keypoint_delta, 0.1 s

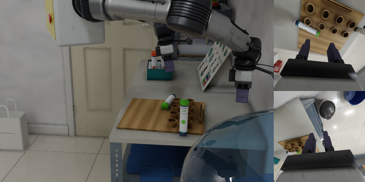R 355 456 1206, 0 100 0, -29 0 -96, 26. L 140 456 1585, 17 99 0, -5 1 -100, 53. Base. Camera 1528, 0 34 94, 100 0 0

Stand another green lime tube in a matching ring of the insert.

R500500500 L508497448499500499500500499 B500500500
